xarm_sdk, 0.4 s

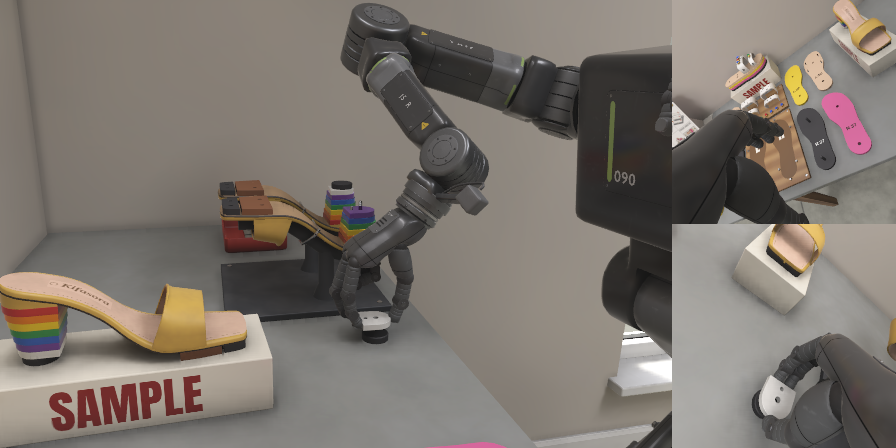R 433 -90 34, 0 0 -100, 99 -14 0, 36, tips 15 20 124, 23 70 126, 6 70 125, -10 40 57, -21 40 52. L 326 265 315, 0 0 -100, -100 0 0, 96, tips 15 12 123, 21 -106 124, 4 -106 125, -13 -107 122, -28 -104 102. Base. Camera 708 534 343, -32 -91 -27, -94 33 1
right.set_servo_cartesian([433.3, -89.7, 33.8, 179.9, -0.1, 82.0])
right.set_gripper_position(316)
right.move_thumb(15.4, 19.5, 124.4)
right.move_index(23.4, 70.4, 125.7)
right.move_middle(6.4, 69.9, 125.4)
right.move_ring(-9.8, 40.4, 57.5)
right.move_little(-21.1, 40.4, 51.9)
left.set_servo_cartesian([326.0, 265.3, 315.3, 179.8, -0.1, -90.0])
left.set_gripper_position(850)
left.move_thumb(15.1, 12.0, 123.1)
left.move_index(21.1, -105.7, 124.2)
left.move_middle(4.0, -106.2, 125.3)
left.move_ring(-12.5, -106.9, 121.5)
left.move_little(-28.1, -104.4, 102.2)
base.move(0.0, 0.0, 0.0)

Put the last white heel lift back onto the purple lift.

right.set_servo_cartesian([428.5, -111.3, 120.0, 180.1, 0.0, 82.4])
right.set_gripper_position(186)
right.move_thumb(16.0, 31.3, 122.4)
right.move_index(22.7, 64.4, 124.6)
right.move_middle(6.1, 63.0, 123.4)
right.move_ring(-10.0, 41.6, 56.4)
right.move_little(-20.9, 40.8, 51.0)
left.set_servo_cartesian([325.5, 265.5, 315.0, 179.8, -0.1, -90.0])
base.move(-0.1, 0.0, 0.0)
